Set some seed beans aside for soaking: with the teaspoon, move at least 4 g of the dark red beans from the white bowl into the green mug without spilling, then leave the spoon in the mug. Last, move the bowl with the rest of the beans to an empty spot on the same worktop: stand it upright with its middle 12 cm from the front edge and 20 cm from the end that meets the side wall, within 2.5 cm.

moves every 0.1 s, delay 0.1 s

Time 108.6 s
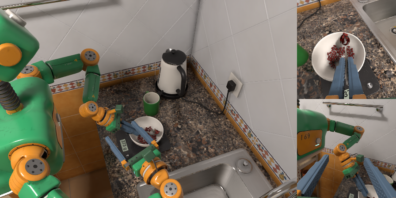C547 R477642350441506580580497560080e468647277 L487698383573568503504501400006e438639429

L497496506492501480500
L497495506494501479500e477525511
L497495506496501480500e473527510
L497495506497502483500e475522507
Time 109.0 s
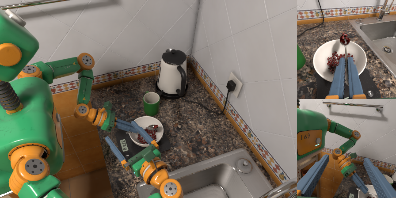C547 R477642350441506580580497560080e468647277 L486696386589545496502486401006e429648435

L498496504498502487500e484513504
L499497502499501493500
hold
L499499500500500499500
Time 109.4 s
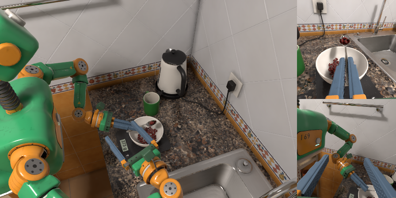C547 R476642350441506580580497560080e468647277 L486695388596527493498483402006e422655437

hold
hold
hold
hold
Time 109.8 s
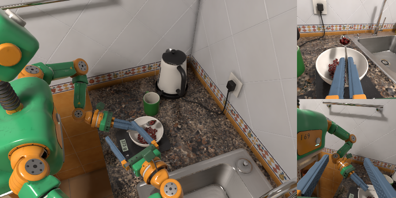C547 R477642350441506580580497560080e468647277 L486694388596526493498483402006e422655437

hold
hold
hold
L499500506500498501500
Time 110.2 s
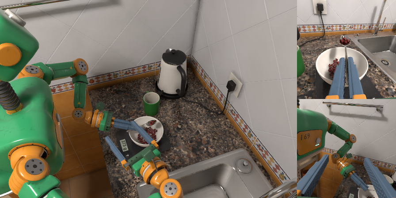C547 R477642350441506580580497560080e468647277 L486694388596526493498483402006e422655437

L500500513500495503500
L501500523500491505500
L501501532500487507500
L501501537501485508500
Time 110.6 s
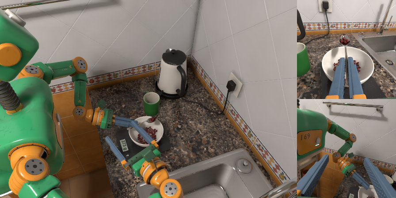C547 R477642350441506580580497560080e468647277 L486695393595531500505483402006e421654438

L501501539501484508500
L501500539501484508500
L500500539500484509500
L500500537499484509500
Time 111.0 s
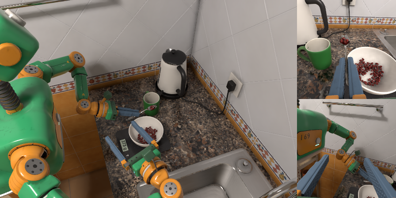C547 R477642350441506580580497560080e468647277 L487695409589542520528486405006e419649441

L501500533498485509500
L502500524493486509500
L502500513487487509500
L503499503481487509500
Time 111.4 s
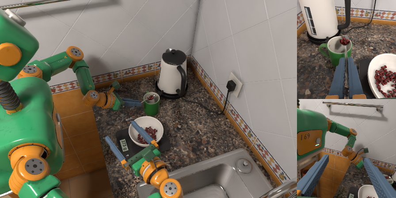C547 R477642350441506580580497560080e468647277 L488696422575555535549487414006e419645443

L504499496477487508500
L504498494474487503500e500489502
L503498496473486498500
L503498499473484493500
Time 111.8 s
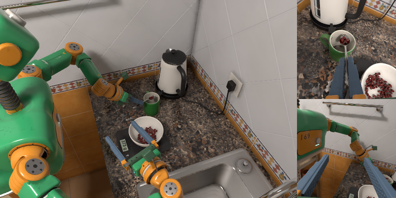C547 R477642350441506580580497560080e468647277 L490696422562573527567469432006e420640444

L503498501472482491500
L503497502472481489500
L503496502472481489500
L504497501472481489500
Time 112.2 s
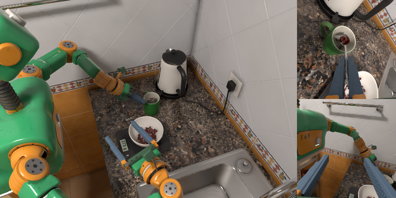C547 R477642350441506580580497560080e468647276 L492695422566574513574440470006e413641446

L504497501472481490500
L505497503473481492500
L506498505473482495500
L508500508473483500500
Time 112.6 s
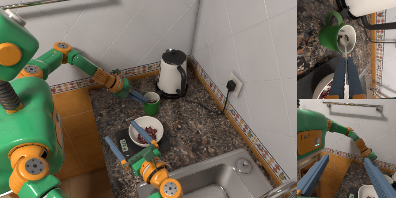C547 R477642350441506580580497560080e468647277 L495693423573568503566428519006e407643447

L509502511474484506500
L511503512474485509500
L511503511476487509500
L509504509481490508500
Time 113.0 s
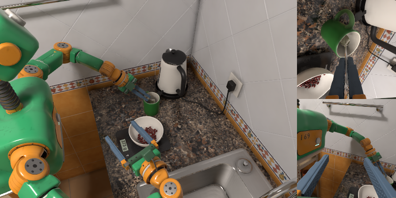C547 R477642350441506580580497560080e468647277 L499695427569572492561448559006e409642447

L506507506487493505500
L502510504493497502500
L500511503498499501500
L499509502
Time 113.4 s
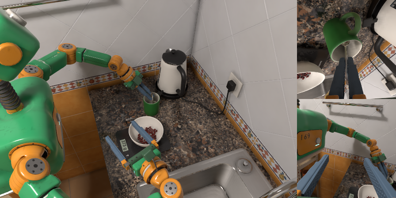C547 R477642350441506580580497560080e468647276 L502697430564575484558467574006e413643446

L499506500
L499503499
hold
hold
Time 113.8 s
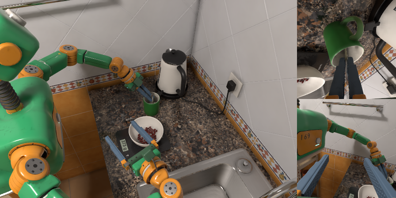C547 R477642350441506580580497560080e468647276 L503701430563576484558468575006e414644445

hold
hold
hold
L499499499
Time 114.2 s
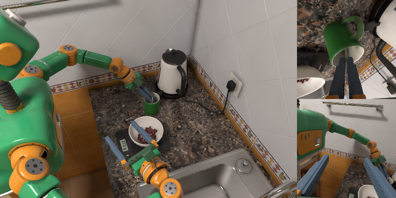C547 R477642350441506580580497560080e468647276 L503701430563576484558468575006e414644445

hold
hold
hold
hold
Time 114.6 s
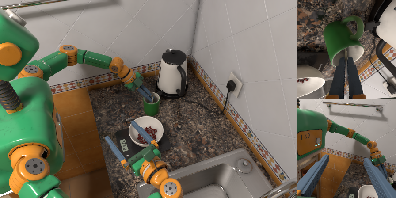C547 R477642350441506580580497560080e468647276 L503700430563576484558468575006e414644445

L498499499500500500510
hold
L499500499
hold
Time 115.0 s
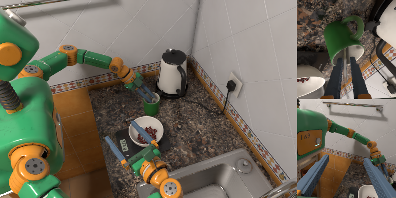C547 R477642350441506580580497560080e468647276 L502700430563576484558468575016e414644445

hold
hold
hold
hold
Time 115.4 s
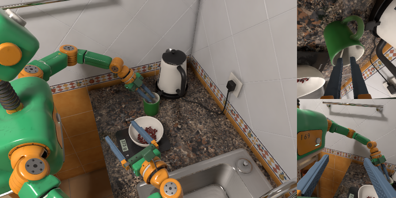C547 R477642350441506580580497560080e468647277 L503700430563576484558468575016e414644445

hold
hold
L497497500
L495494500
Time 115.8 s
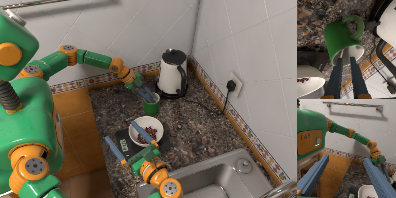C547 R477642350441506580580497560080e468647276 L503700430563576484558468575016e414644445

L492490501
L490487502
L488485501501501499500
L487484501504503499500
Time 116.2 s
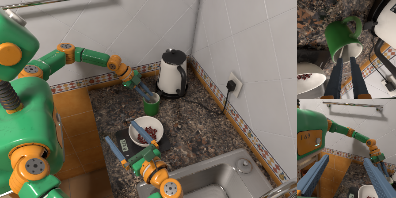C547 R477642350440506580580497560080e468647276 L501697431563576484558468575016e411642446

L488484499509507498500
L491487497513511497500
L494491495518516495500
L496494494523519494500
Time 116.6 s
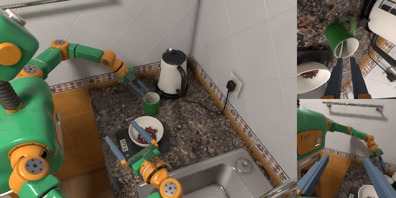C547 R476642350440506580580497560080e468647277 L495690431564576487563457564016e406639448

L496494493526520494500
L496494492526521494500
L497495492526521494500
L497495492526521493500
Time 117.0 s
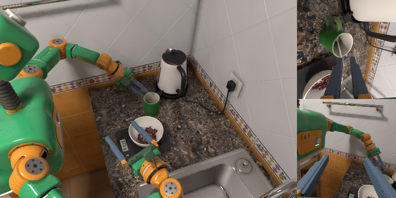C547 R477642350440506580580497560080e468647277 L494688429568573495571434524016e404639449

L497495491526521493500
L497495490526522494500
L497498488526521495500e500497501
L497501486526521495500
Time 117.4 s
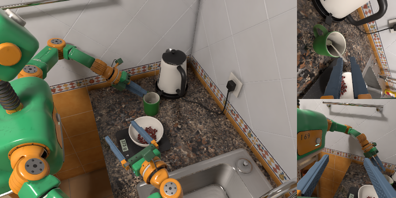C547 R477642350440506580580497560080e468647277 L493686425575566499564427475016e402639449

L497505482526522496500
L497510479526522498500
L497513477526521499500
L497513476525521499500
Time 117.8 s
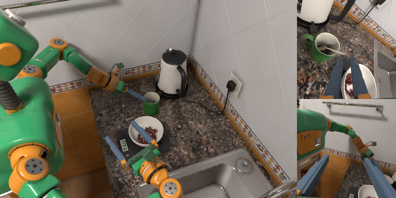C547 R477642350440506580580497560080e468647277 L492688418579562500545443431016e404639448

L497512478523519499500
L497510482520516499500
L497507487514512500500
L498505492508507500500
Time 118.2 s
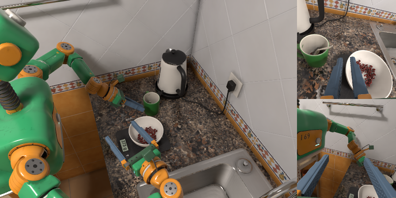C547 R477642350441506580580497560080e468647277 L492692409580560499521470407016e410643447

L499502496504503500500
hold
hold
hold
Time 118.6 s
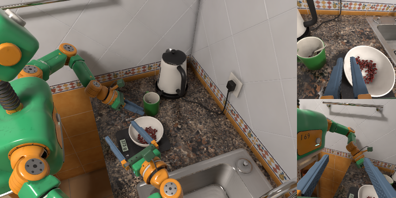C547 R477642350441506580580497560080e468647277 L492694407580561499515478404016e412644446

hold
L498500501
L499501501
hold
L499500500
hold
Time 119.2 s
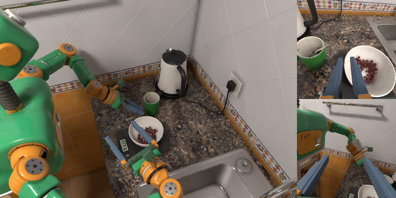C547 R477642350441506580580497560080e468647277 L492694407580561499515478404016e412644446

hold
L501505500500501500518
L503511500
L506520499
L509525499
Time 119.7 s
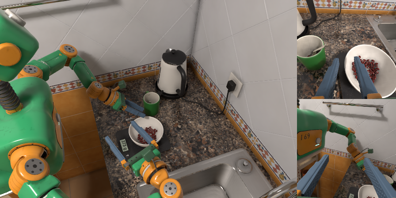C547 R477642350441506580580497560080e468647277 L493696407579561498514478403034e412644446

L508526498
L505522497
L501515498
L499508499
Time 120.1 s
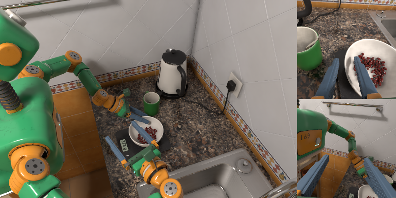C547 R477642350441506580580497560080e468647277 L497706406580561498514478404034e416650442

L499503499
L499501500
hold
hold
L499500500500500500493
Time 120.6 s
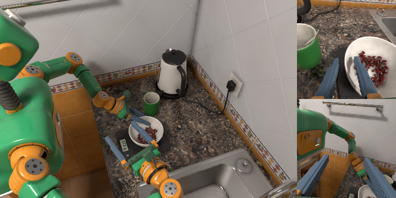C547 R477642350441506580580497560080e468647277 L497709406580561498514478404034e416652442

hold
L498500500500500500493
hold
L499500500500500500493
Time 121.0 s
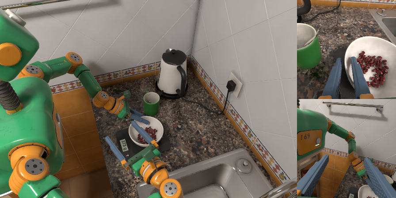C547 R477642350440506580580497560080e468647277 L497709406579561498514478404020e416652442

hold
L499500500500500500495
hold
L499499500500500499495
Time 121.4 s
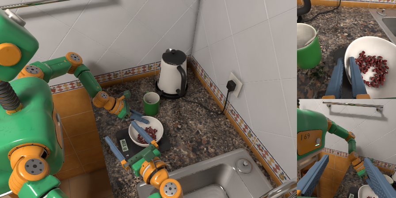C547 R477642350441506580580497560080e468647277 L497709406579561498514478404013e416652442

hold
hold
hold
hold
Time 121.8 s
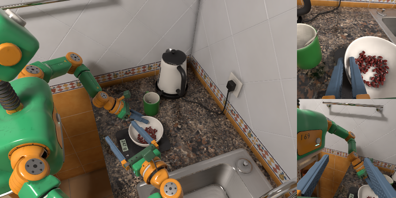C547 R477642350441506580580497560080e468647277 L497709406580561498514478403013e416652442

L499496500
L498493501
L494489505
L489487510499499500500
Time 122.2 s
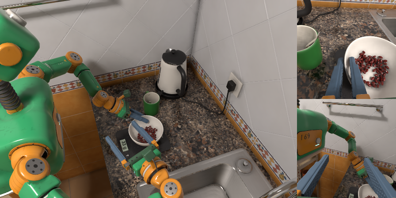C547 R477642350441506580580497560080e468647277 L497708406580561498514479403013e416651442

L481487518500497500500
L474490526500496500500
L469493531499495499500
L467495534499494499500
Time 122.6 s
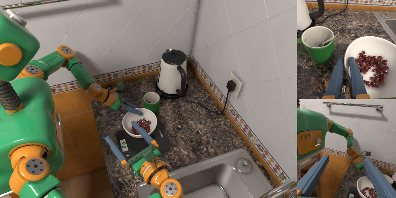C547 R477642350440506580580497560080e468647276 L488703415579561501518479404013e407646446

L467498535500494500500
L467500536500494500500
L468502536500494500500
L469503535500494500500
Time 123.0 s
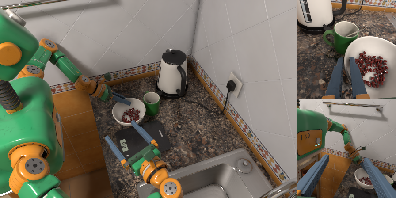C547 R477642351440506580580497560080e468647277 L475702430579560507525478406013e391640448

L470505535500494500500
L471507533500495500500
L474509529500496500500
L479510523500496501500
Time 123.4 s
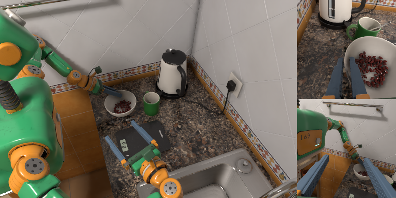C547 R477642351440506580580497560080e468647277 L463705445579560513532478408013e380633447

L486509514
L491506506
L496502501
hold
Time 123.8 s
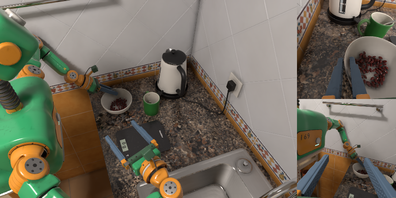C547 R477642351441506580580497560080e468647277 L458708450578561515534478409013e378632446

hold
hold
L499499499499500499500
hold
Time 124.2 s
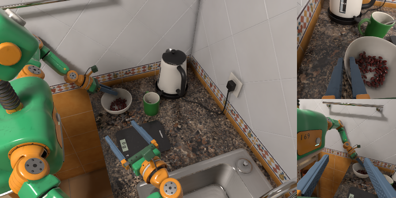C547 R477642351441506580580497560080e468647277 L458708450578561515535479409013e378632446

L499502498
L498505498
L498508499
L498509499
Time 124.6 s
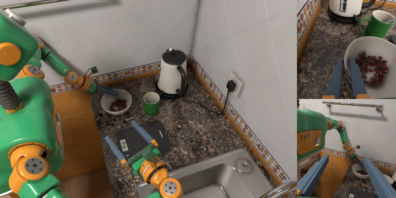C547 R477642351441506580580497560080e468647277 L458710450578560515535478409013e379633447

L498507499
L499503499
hold
L499499498
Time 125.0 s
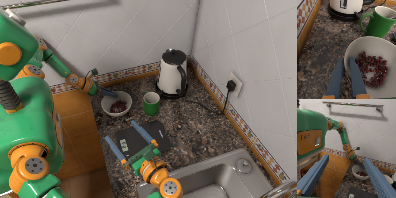C547 R477642351441506580580497560080e468647277 L458713451578560515534478409013e381635447

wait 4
L500498498
L500498497
hold
hold
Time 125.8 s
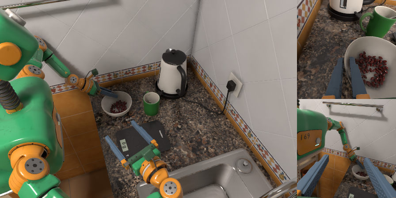C547 R477642351441506580580497560080e468647277 L458713450578560515535478409013e381635447

hold
L499499499500500500519
hold
hold
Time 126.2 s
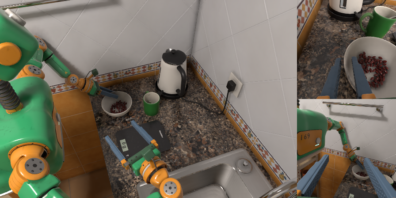C547 R476642351441506580580497560080e468647277 L458713450578560515535479409032e381635447

hold
hold
hold
L499500499
